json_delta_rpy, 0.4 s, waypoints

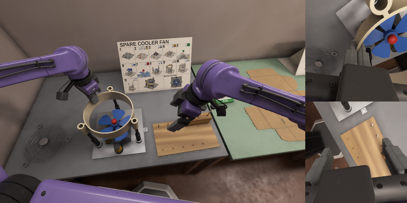R 380 -31 254, 1 38 -93, 100 -4 0, 94. L 434 300 213, 3 4 -100, -49 -87 -5, 5. Base. Head 8 54. Camera 123 9 680, 58 8 -81, 13 -99 0

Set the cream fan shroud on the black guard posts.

{"right": {"position": {"x": 0.0, "y": 0.7, "z": 0.2}}, "left": {"position": {"x": -1.4, "y": -1.1, "z": -8.7}, "rotation": {"roll": -0.5, "pitch": 0.2, "yaw": -0.3}, "grip": 0.00}}
